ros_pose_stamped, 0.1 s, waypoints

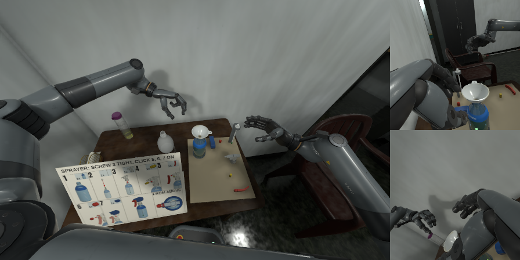R 489 -187 300, -17 98 0, 98 17 -3, 85, tips 17 -4 123, 28 97 125, 6 97 124, -17 97 121. L 566 133 284, -36 -40 -84, -39 89 -26, 35, tips 17 -21 124, 26 -73 125, 6 -73 125, -13 -40 67. Base. Head 6 49. Camera 128 8 680, 66 7 -75, 10 -100 0
right_pose: {position: {x: 0.4885, y: -0.1871, z: 0.2999}, orientation: {x: -0.462, y: -0.535, z: -0.447, w: 0.548}}
right_gripper: {position: 0.0846}
right_thumb: {thumb_x: 0.0172, thumb_y: -0.0039, thumb_z: 0.1232}
right_index: {index_x: 0.0282, index_y: 0.0970, index_z: 0.1246}
right_middle: {middle_x: 0.0056, middle_y: 0.0974, middle_z: 0.1243}
right_ring: {ring_x: -0.0171, ring_y: 0.0972, ring_z: 0.1212}
left_pose: {position: {x: 0.5656, y: 0.1325, z: 0.2838}, orientation: {x: 0.164, y: -0.946, z: 0.174, w: 0.218}}
left_gripper: {position: 0.0354}
left_thumb: {thumb_x: 0.0172, thumb_y: -0.0211, thumb_z: 0.1236}
left_index: {index_x: 0.0259, index_y: -0.0729, index_z: 0.1245}
left_middle: {middle_x: 0.0056, middle_y: -0.0732, middle_z: 0.1248}
left_ring: {ring_x: -0.0131, ring_y: -0.0403, ring_z: 0.0668}
base: {forward: 0.0000, left: 0.0000, turn_left: 0.000}
head: {pan: 0.100, tilt: 0.849}

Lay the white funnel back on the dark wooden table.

right_pose: {position: {x: 0.4879, y: -0.1875, z: 0.2992}, orientation: {x: -0.460, y: -0.542, z: -0.444, w: 0.545}}
right_gripper: {position: 0.0851}
right_thumb: {thumb_x: 0.0171, thumb_y: -0.0039, thumb_z: 0.1232}
right_index: {index_x: 0.0284, index_y: 0.0972, index_z: 0.1246}
right_middle: {middle_x: 0.0056, middle_y: 0.0975, middle_z: 0.1242}
right_ring: {ring_x: -0.0176, ring_y: 0.0973, ring_z: 0.1212}
left_pose: {position: {x: 0.5600, y: 0.1154, z: 0.2760}, orientation: {x: 0.077, y: -0.955, z: 0.231, w: 0.168}}
left_gripper: {position: 0.0356}
left_thumb: {thumb_x: 0.0173, thumb_y: -0.0210, thumb_z: 0.1236}
left_index: {index_x: 0.0260, index_y: -0.0726, index_z: 0.1247}
left_middle: {middle_x: 0.0056, middle_y: -0.0727, middle_z: 0.1249}
left_ring: {ring_x: -0.0131, ring_y: -0.0403, ring_z: 0.0676}
head: {pan: 0.116, tilt: 0.837}
